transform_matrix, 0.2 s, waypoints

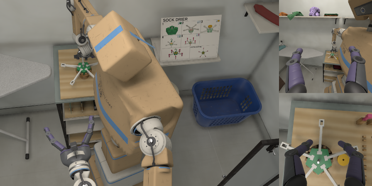R 2 -596 126, -11 -48 -87, -97 23 0, 71, tips 0 -44 146, 0 44 147. L 276 126 672, -12 -99 -7, -99 12 6, 126, tips 0 75 146, 0 -74 147. Base. Camera 343 622 1567, -31 -48 -82, -90 42 9
right matrix: -0.198 -0.974 -0.115 0.002 -0.848 0.228 -0.479 -0.596 0.492 0.003 -0.870 0.126; gripper: 0.071; thumb: 0.000 -0.044 0.146; index: 0.000 0.044 0.147
left matrix: 0.050 -0.992 -0.120 0.276 -0.076 0.116 -0.990 0.126 0.996 0.059 -0.070 0.672; gripper: 0.126; thumb: 0.000 0.075 0.146; index: 0.000 -0.074 0.147
base: 0.000 0.000 0.000

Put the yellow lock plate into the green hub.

right matrix: -0.177 -0.981 -0.081 -0.034 -0.888 0.194 -0.418 -0.565 0.426 -0.002 -0.905 0.141; gripper: 0.072; index: 0.000 0.043 0.146
left matrix: 0.049 -0.992 -0.119 0.275 -0.076 0.116 -0.990 0.126 0.996 0.058 -0.069 0.672
